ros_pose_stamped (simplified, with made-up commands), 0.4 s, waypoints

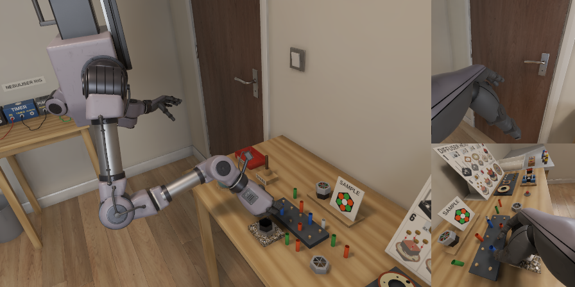R 448 -407 89, 63 28 -72, 17 -96 -22, 14, tips 15 25 124, 22 65 126, 5 44 74, -11 39 66, -27 37 59. L 288 328 159, 75 -14 -65, -48 -79 -38, 96, tips 15 12 123, 26 -105 124, 5 -106 125, -16 -106 122, -40 -102 103. Base. Camera 106 -1078 753, 22 84 -50, 95 -30 -10
right_pose: {position: {x: 0.4475, y: -0.4069, z: 0.0888}, orientation: {x: -0.927, y: -0.043, z: -0.348, w: 0.135}}
right_gripper: {position: 0.0144}
right_thumb: {thumb_x: 0.0150, thumb_y: 0.0248, thumb_z: 0.1244}
right_index: {index_x: 0.0220, index_y: 0.0647, index_z: 0.1257}
right_middle: {middle_x: 0.0050, middle_y: 0.0438, middle_z: 0.0742}
right_ring: {ring_x: -0.0112, ring_y: 0.0395, ring_z: 0.0660}
right_little: {little_x: -0.0269, little_y: 0.0370, little_z: 0.0594}
left_pose: {position: {x: 0.2876, y: 0.3283, z: 0.1594}, orientation: {x: -0.850, y: 0.318, z: -0.414, w: 0.069}}
left_gripper: {position: 0.0960}
left_thumb: {thumb_x: 0.0150, thumb_y: 0.0120, thumb_z: 0.1231}
left_index: {index_x: 0.0259, index_y: -0.1054, index_z: 0.1244}
left_middle: {middle_x: 0.0050, middle_y: -0.1062, middle_z: 0.1253}
left_ring: {ring_x: -0.0161, ring_y: -0.1064, ring_z: 0.1217}
left_little: {little_x: -0.0397, little_y: -0.1020, little_z: 0.1032}
base: {forward: 0.0000, left: 0.0000, turn_left: 0.000}

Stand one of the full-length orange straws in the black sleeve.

right_pose: {position: {x: 0.5090, y: -0.4232, z: 0.0716}, orientation: {x: -0.925, y: -0.039, z: -0.352, w: 0.136}}
right_gripper: {position: 0.0120}
right_thumb: {thumb_x: 0.0152, thumb_y: 0.0275, thumb_z: 0.1244}
right_index: {index_x: 0.0220, index_y: 0.0652, index_z: 0.1257}
right_middle: {middle_x: 0.0050, middle_y: 0.0433, middle_z: 0.0743}
right_ring: {ring_x: -0.0113, ring_y: 0.0402, ring_z: 0.0658}
right_little: {little_x: -0.0270, little_y: 0.0380, little_z: 0.0596}
left_pose: {position: {x: 0.2876, y: 0.3283, z: 0.1593}, orientation: {x: -0.850, y: 0.318, z: -0.413, w: 0.069}}
base: {forward: 0.0000, left: -0.0001, turn_left: 0.000}
